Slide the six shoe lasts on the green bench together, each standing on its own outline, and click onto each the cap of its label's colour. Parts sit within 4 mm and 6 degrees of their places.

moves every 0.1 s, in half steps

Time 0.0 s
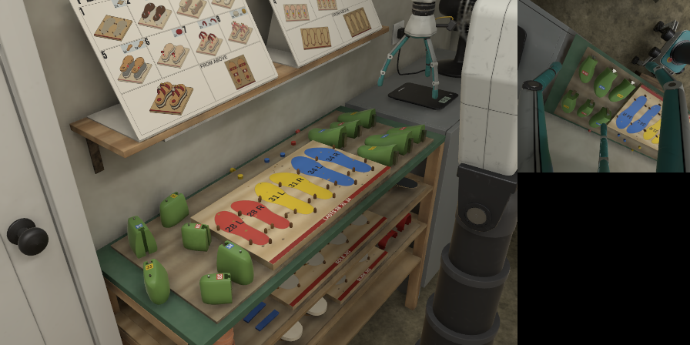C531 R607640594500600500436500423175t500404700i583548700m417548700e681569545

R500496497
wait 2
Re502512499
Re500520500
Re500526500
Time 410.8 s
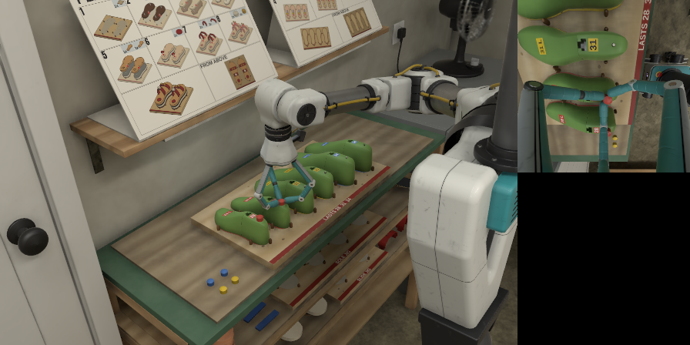C531 R504678497500600500531500405010t500495667i513506667m487507667e590615525

Rt500497499i502502500m497501500
Rt500497500i503502500m497502500
Rt500489501i505504500m495504500
Rt500489501i503503500m497502500
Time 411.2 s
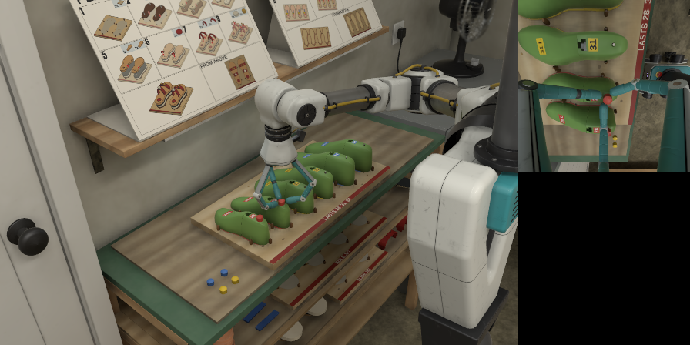C531 R504678497500600500531500405019t500489666i517509667m484509667e590616525

Ri501501500m499501500
Ri498499500m501499500
R500496497
R500492497
R500488494
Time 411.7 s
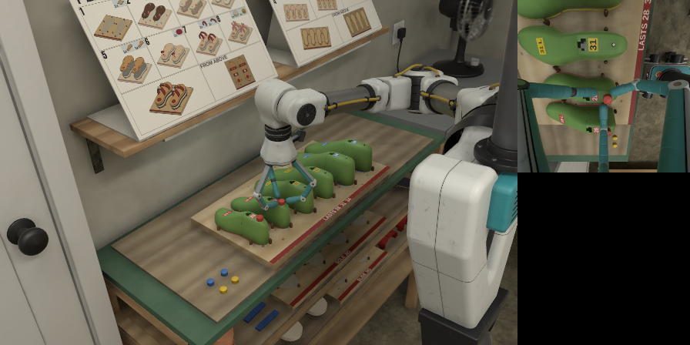C531 R504677497500600500531500405026t500481667i517509667m483510667e590615525

R503486492
R504488489
R505490488
R504492489
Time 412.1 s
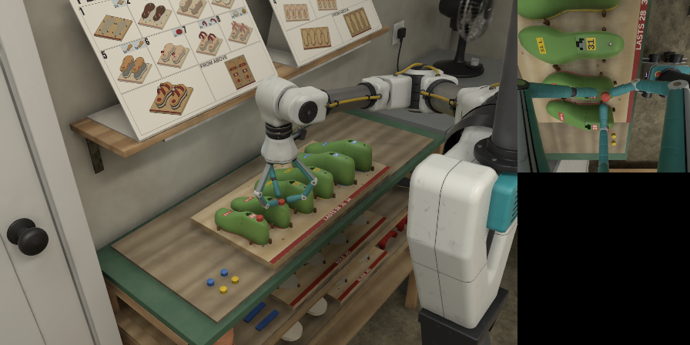C531 R505676496500600500531500405026t500481667i517509667m483510667e590615525

hold
R500496494
hold
Rt500504500i496498500m504498500
hold
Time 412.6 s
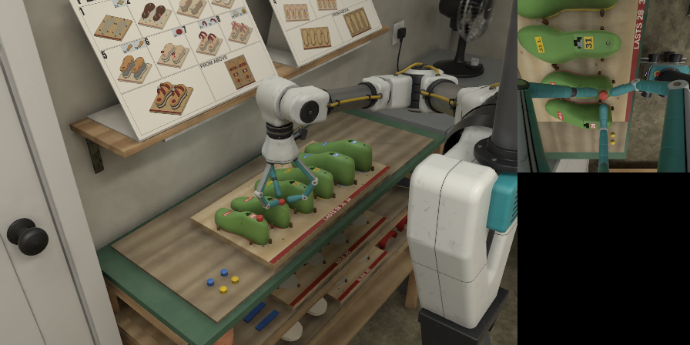C531 R505675495500600500531500405025t500481667i517509667m483510667e590615525

Rt500504500i496498500m504498500
Rt500504500i496498500m504498500
Rt500504500i496498500m504498500
Rt500504500i496498500m504498500
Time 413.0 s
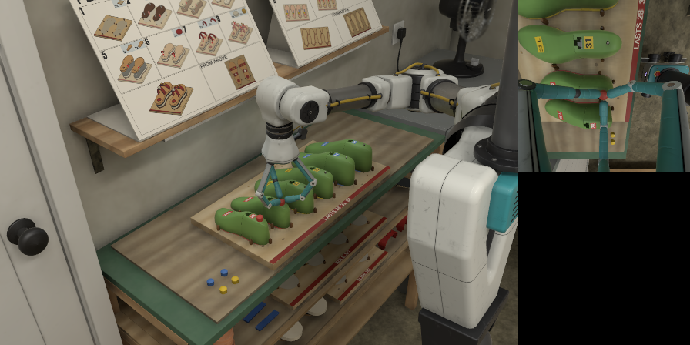C531 R505675495500600500531500405012t500488667i510506667m489506667e590615525

Rt500504500i496498500m504498500
Rt500504500i496498500m504498500
Rt500504500i496497500m504497500
Rt500504500i496497500m504497500
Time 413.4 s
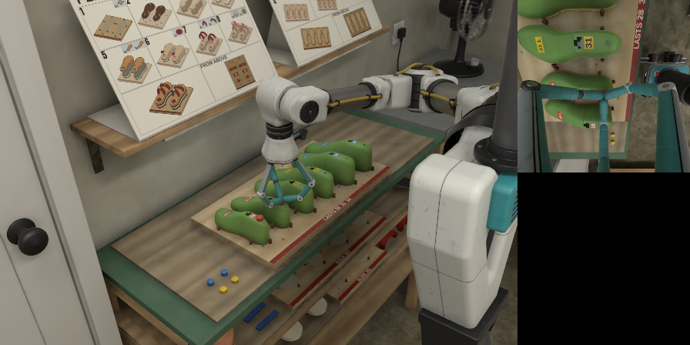C531 R505675495500600500531500405001t500493667i506504667m494504667e590615525

Rt500504500i496498500m504497500
Rt500501500i498499499m502499499
R500500497t500503498i496498497m504498497
R500502497m504498497
R500508497
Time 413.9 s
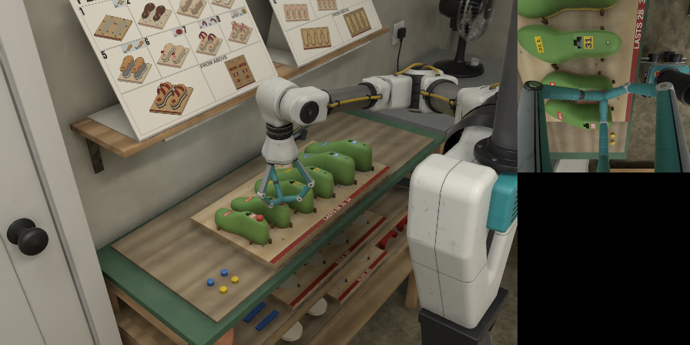C531 R505676495500600500531500405000t500494667i505503668m494503668e590615525

R500512497
R500516497
R500518497t500505498i492496496m508496496
R500518497t500509495i488493493m512493493
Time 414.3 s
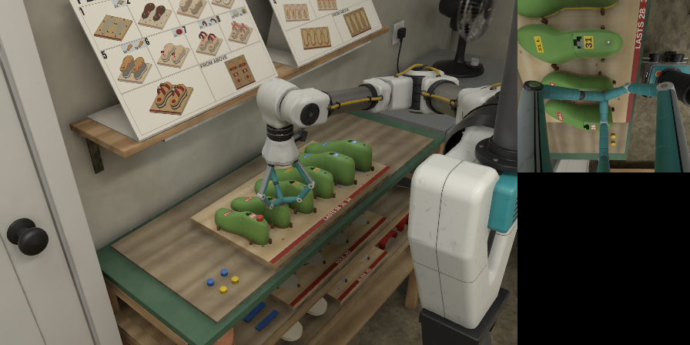C531 R505677495499600501531501405000t500495666i505503667m495503667e591615525

Ri487493493
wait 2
R502510496
R502508496
R502502496
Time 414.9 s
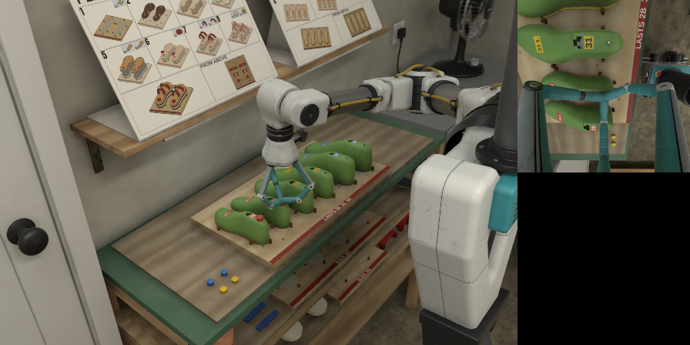C531 R505677495499600500531501405000t500496665i505503666m496503666e591616525

R500494494
R497482490
R490470479500502500500
R475462461500506500500t500503498i494497496m506497496e466482500
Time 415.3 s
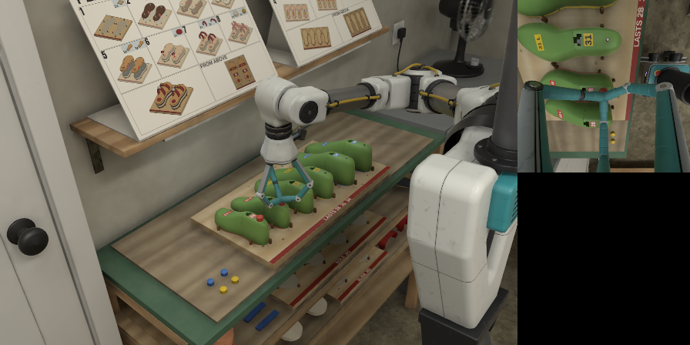C531 R504675494500600500530500405000t500496666i504502666m496503667e589615525

R459462440500510500500t500493500i504503499m495502499
R443474417500516500500t500486502i512507501m488506501
R429486401500520500500t500487502m488507501
R421500389500522500500e390486473
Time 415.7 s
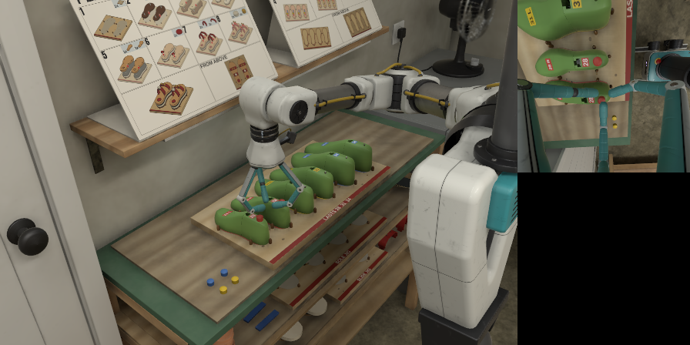C531 R495671481500600500522500402022t500482668i515509667m485509667e577614523

R417514384500522500500e386486465
R420528387500522500500t500499500i501501500
R426546392500520500500
R434564404501518502500
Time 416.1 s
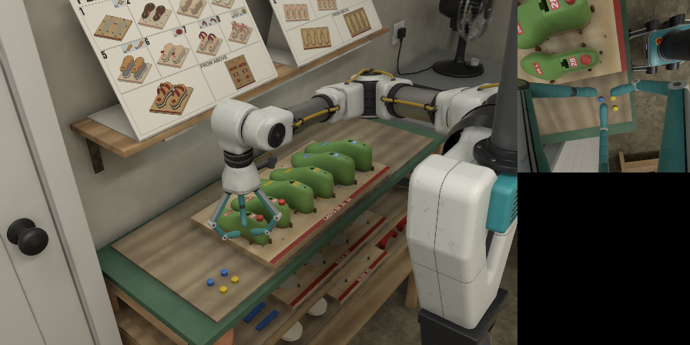C531 R482676464501600500510500400026t500481668i516510667m483510668e559613516

R441580416501516502500
R453584432500514503500
R465578446498510501500
R479560466
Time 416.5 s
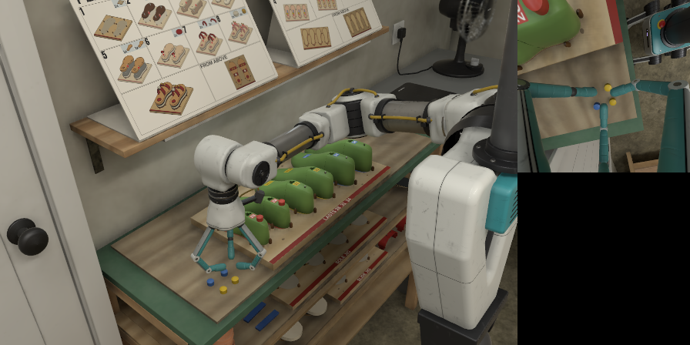C531 R475689453501600500503500400026t500481668i517510667m483510668e549621508

R487538479
R495522488
R498508494
hold
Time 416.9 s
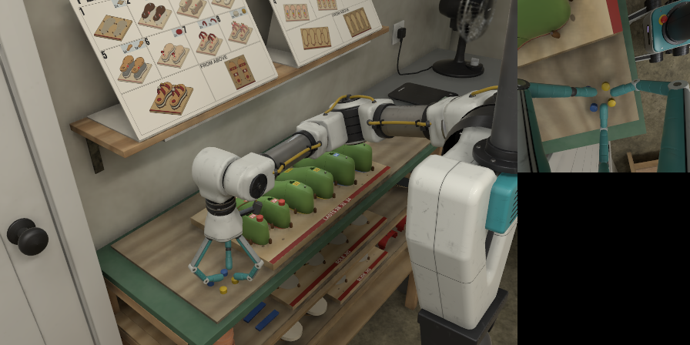C531 R474693451500600500502500400026t500481668i517510667m483510668e547624506

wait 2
R504500499
R507504502
R512510505
R516516507
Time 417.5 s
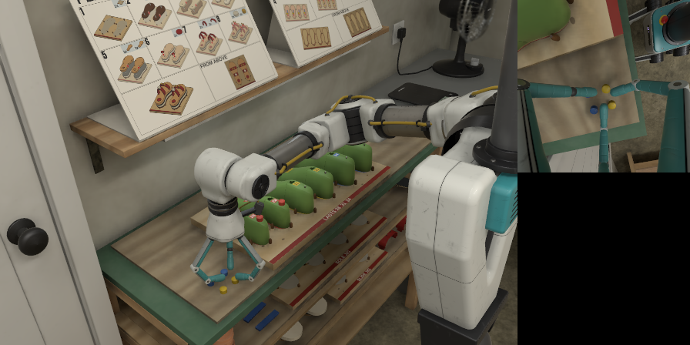C531 R474694452500600500502500400026t500481668i517510667m483510668e548624506

R515520505501502502500
R512522505
R507522502
R503520500
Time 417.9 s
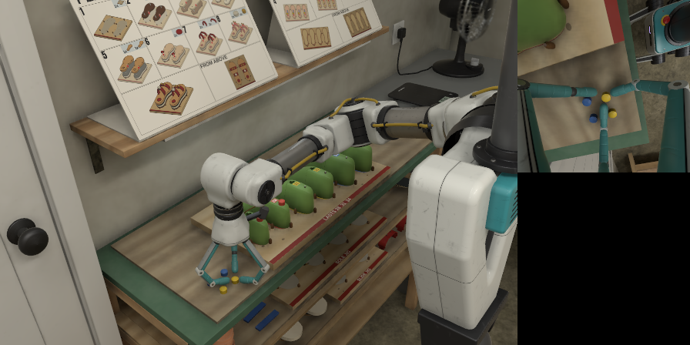C531 R477698453499600500501500400026t500481668i517510667m483510668e551626507

R502514499
R500508497
R500506497
hold
Rt500501501i498499500m502498500
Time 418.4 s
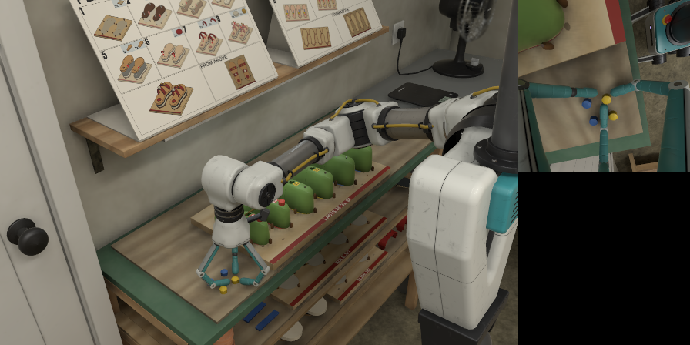C531 R477699453499600501501501400025t500481666i516510667m483510667e551627507

Rt500504501i496497500m504497500
hold
Ri496497500m504498500
Rt500504501i496498500m504498500
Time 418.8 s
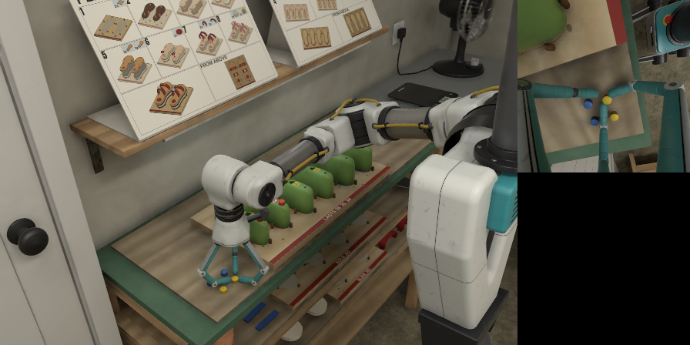C531 R477699454499600501501501400018t500484667i513507667m487507667e551627507

Ri500501500m500501500
Rt500504501i500501500m500501500
Rt500504501m500501500
hold
Rt500504501
Rt500504501
Rt500504501
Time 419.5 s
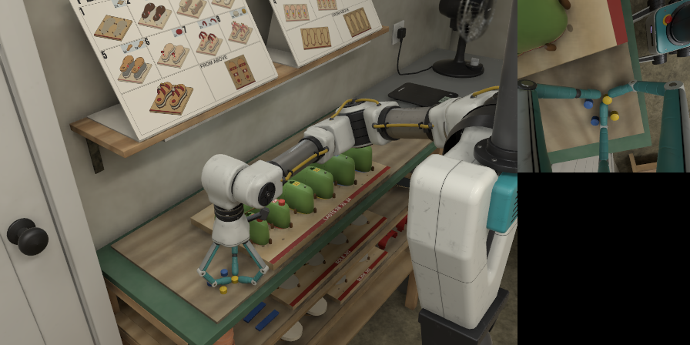C531 R476698454499600501501501400015t500488667i513507667m487508668e551627507

Rt500505500
hold
Rt500504501
Rt500504501
Rt500504501
Rt500504501
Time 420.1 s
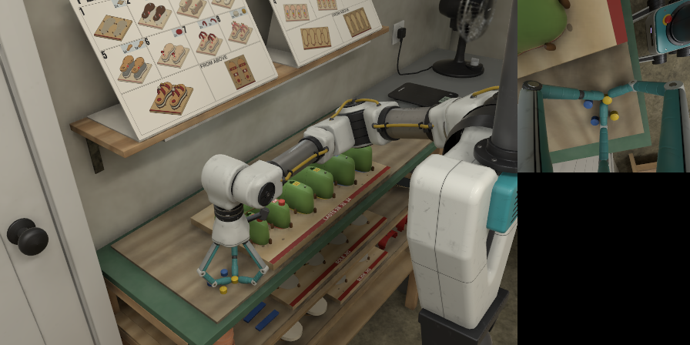C531 R476698454499600500501500400011t500494667i513507667m487508668e551627507

Rt500500499i498499499m502499499
Rt500502498i495497497m505497497
Rt500504497i493496496m508495496
Rt500505498i493497497
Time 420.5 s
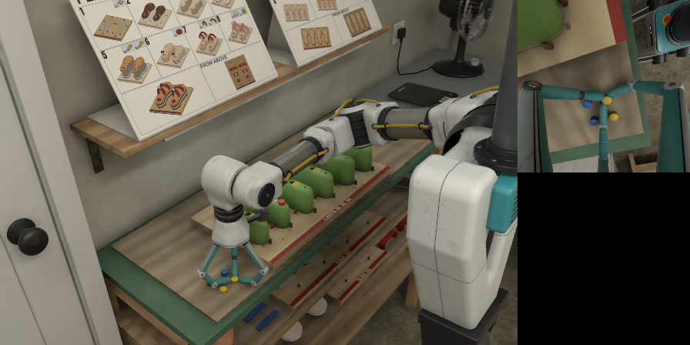C531 R476699454499600500501500400010t500495666i513506666m487506667e551627507

Rm508497497
hold
Ri492497497
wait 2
R502502496t500503499i493498497m507498497
R502498496t500502499i494498498m507499498
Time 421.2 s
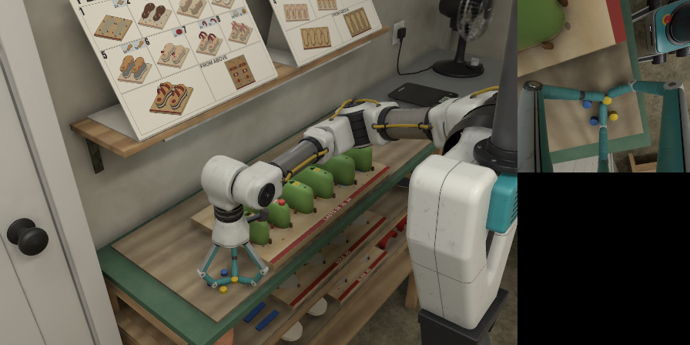C531 R476699453499600500501500400009t500495666i512506666m487506667e551627507

R502490496
R502482496m506499498
R500474497t500501500i495499498m505499498
R500468497
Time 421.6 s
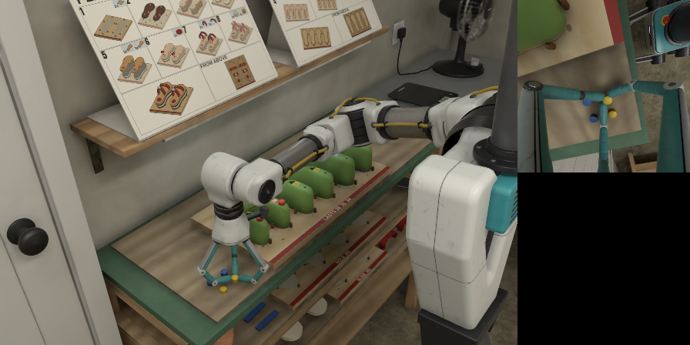C531 R477696453499600500501500400009t500495666i513506667m487507667e551626507

R500472497
R500478497
R500486497
hold
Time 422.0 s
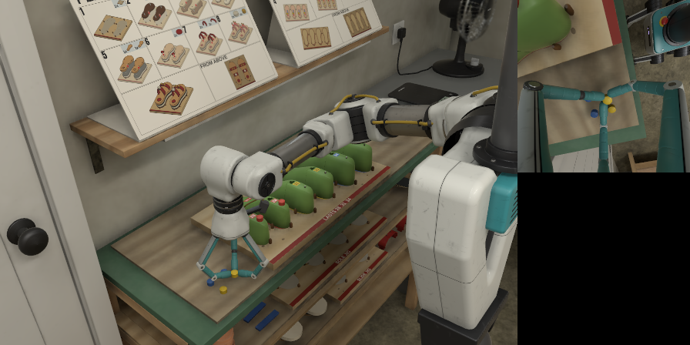C531 R477693453499600500501500400010t500495666i513506667m487507667e550624508

hold
Ri494499497
hold
hold
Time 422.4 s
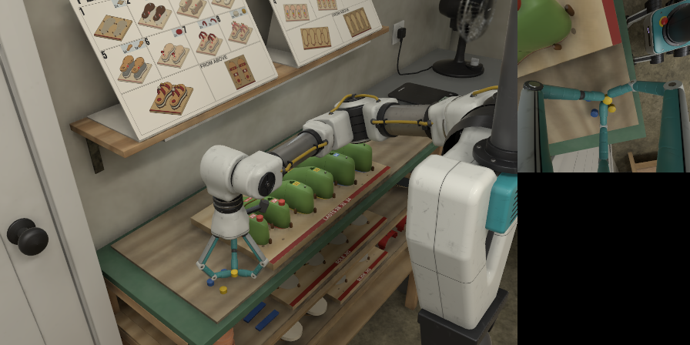C531 R477693453499600500501500400010t500495666i513507667m487507667e550624508

R503494500
R507490505t500501500
R513482512
R520474520m506499497
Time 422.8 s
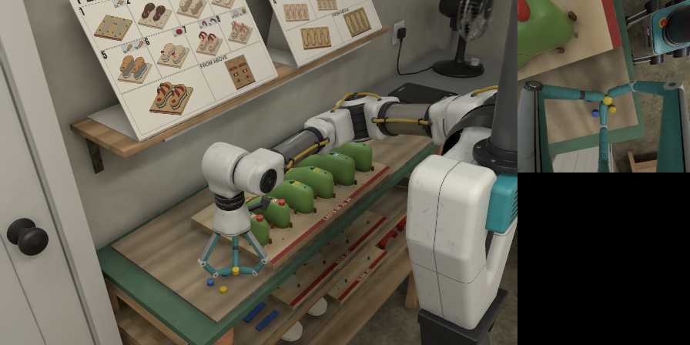C531 R478691455499600500501500400010t500495666i513507667m487507667e551624509

R529462531
R537450540
R544438552
R552430558e562454545
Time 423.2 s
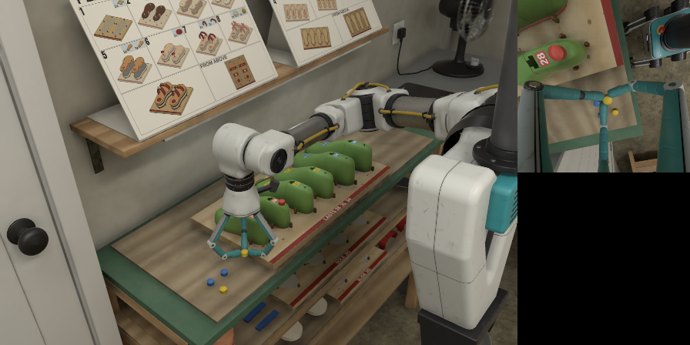C531 R483684462499600500501500400010t500495666i513507667m487507667e557620513

R557430564
R560432570
R562442573
R563452577
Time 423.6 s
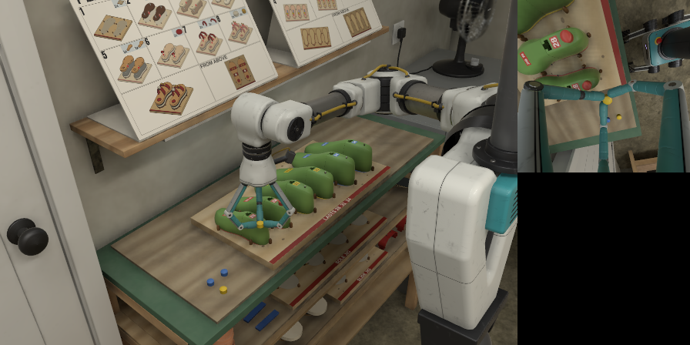C531 R493674473499600500501500400010t500495666i513507667m487507667e569613521

R566464580
R567474585
R568484589
R568492592
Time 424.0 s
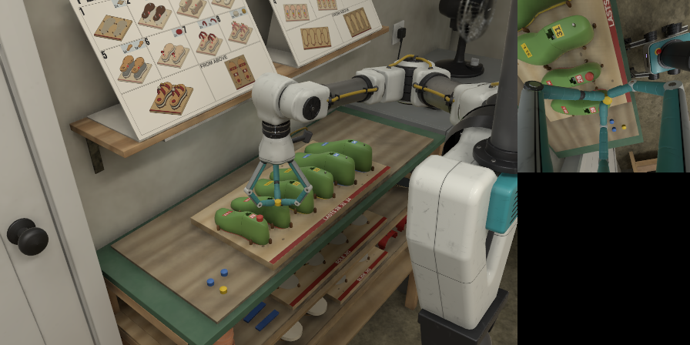C531 R502670486499600500501500400010t500495666i513507667m487507667e584609525

R565498592
R561500587500500497500
R553502578
R544502567
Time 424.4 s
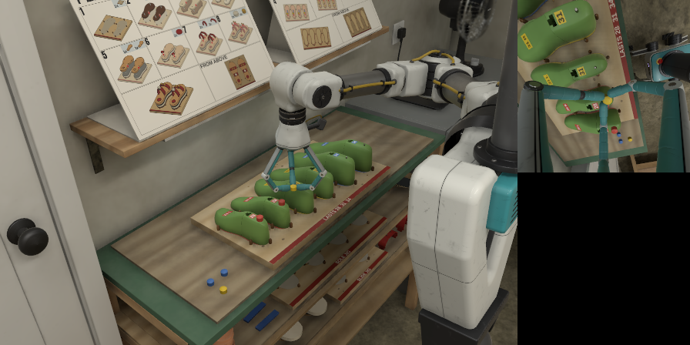C531 R513670502500600500501500400010t500495666i513507667m487507667e599608527

R536504551
R527504540e541490499
R518504524
R509502513
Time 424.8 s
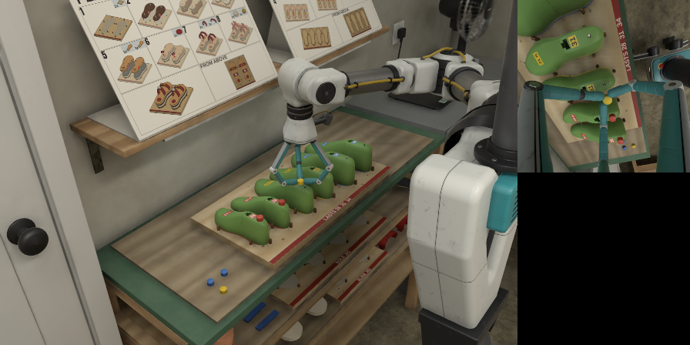C531 R517671508500600500501500400010t500495666i513507667m487507667e606607527

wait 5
R500498497
hold
hold
R503500500
R506504500t500500501
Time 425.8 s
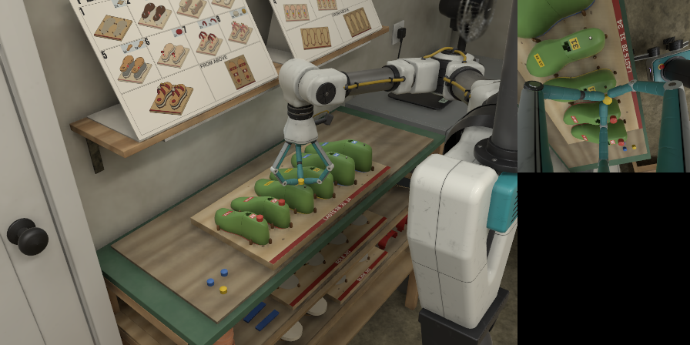C531 R517671509500600500501500400010t500495666i513507667m487507667e607607527

R510508505
R511514507
R511512507t500501499
R508510506
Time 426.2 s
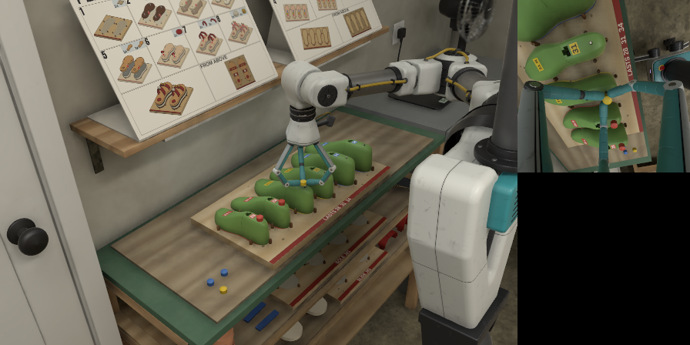C531 R519674510500600500501500400010t500495667i513507667m487507667e609607527

R505508503
R503508500
R504508499
hold
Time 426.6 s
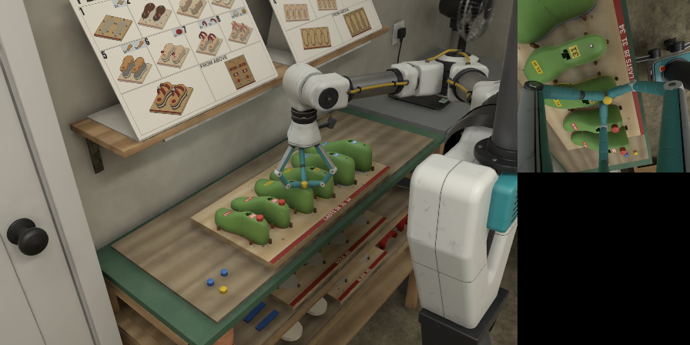C531 R520675511500600500501500400010t500495667i513507667m487507667e610608526

R504502499
R504500499
hold
hold
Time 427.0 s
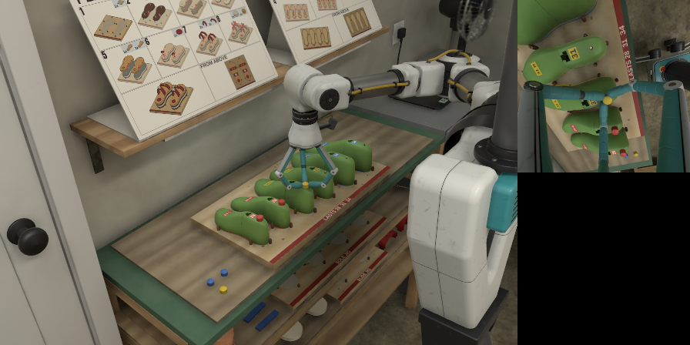C531 R520676511500600500501500400010t500495667i513507667m487507667e610608526

R500500497
R497500497
hold
hold
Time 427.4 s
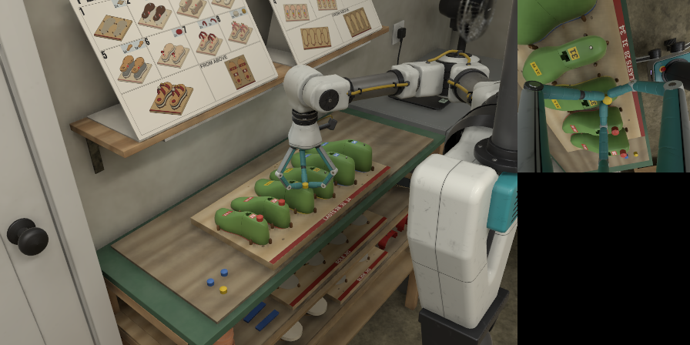C531 R520676511500600500501500400010t500495667i513507667m487507667e610608526

R499498496i494499497
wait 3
Ri495499498m504499498
Ri498500499m502500499
Rt500499500i501500500m499500500
Rt500498500i501501500m499501500
Rt500497500i502501500m498501500
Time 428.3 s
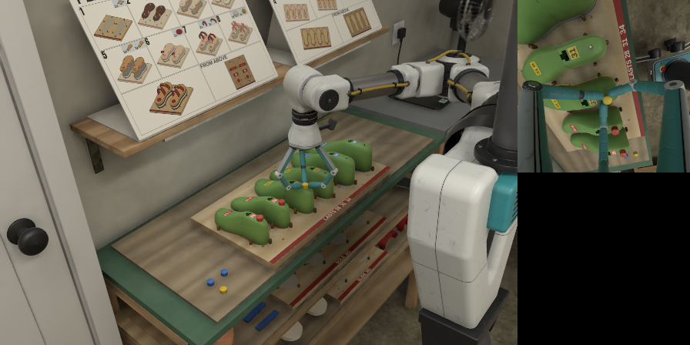C531 R520676511500600500501500400012t500493667i514507667m486507667e610608526

Rt500497500i502502500m497502500
Rt500493500i505503500m495503500
Rt500489500i505503500m495503500
Ri503502500m498501500
